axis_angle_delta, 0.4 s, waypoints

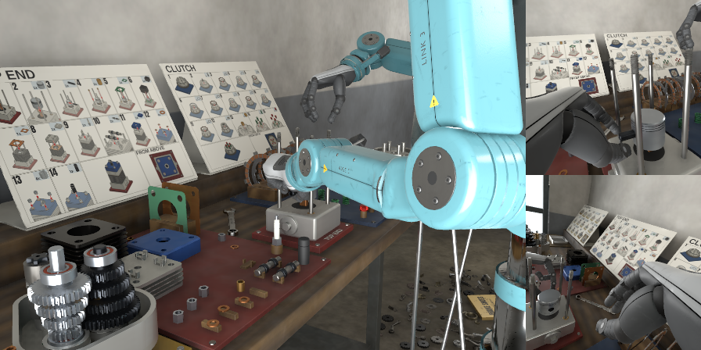R 515 -29 210, -32 39 -86, 52 84 19, 21, tips 15 29 125, 21 65 125, 4 65 125. L 392 157 91, 45 -52 -73, -89 -34 -31, 10, tips 16 -29 125, 15 -64 126, 7 -44 69. Base. Camera -312 704 340, 80 -55 -23, -57 -82 -1

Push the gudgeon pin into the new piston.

right position: 0.0 0.0 0.1; rotation: -0.61 -0.69 -0.39 0.3; gripper: 2.1; thumb: 0.1 0.1 0.0; index: 0.0 0.0 0.0; middle: 0.0 0.0 0.0
left position: -0.3 -0.1 -0.2; gripper: 0.0; thumb: -0.1 -0.7 0.0; index: 0.0 0.7 0.0; middle: -0.1 0.0 0.5
base: 0.0 0.0 0.0
